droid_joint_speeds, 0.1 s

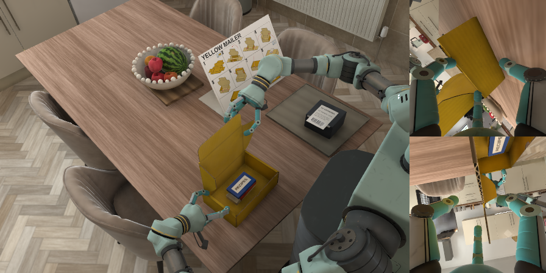R joints 68 44 -67 90 -77 65 58, 549 -86 236, 7 86 -50, -71 39 58, 80, tips 0 -48 147, 41 24 146, -42 24 147. L joints 44 43 -56 79 -84 79 73, 484 140 64, -8 -86 -51, 5 50 -86, 88, tips 0 52 146, 45 -26 146, -45 -26 146. Torso joints 360. Base. Camera 59 575 1127, 46 -47 -75, -78 -61 -9

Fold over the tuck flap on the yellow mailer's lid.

[0.00, 0.00, 0.00, 0.00, 0.00, 0.00, 0.00, 0.44, 0.000, 0.000, 0.000, 0.000, 0.000, 0.000, 0.000, 0.000, 0.000, 0.00, 0.00, 0.00, 0.00, 0.00, 0.00, 0.00, 0.49, 0.000, 0.000, 0.000, 0.000, 0.000, 0.000, 0.000, 0.000, 0.000, 0.000, 0.000, 0.000, 0.00]
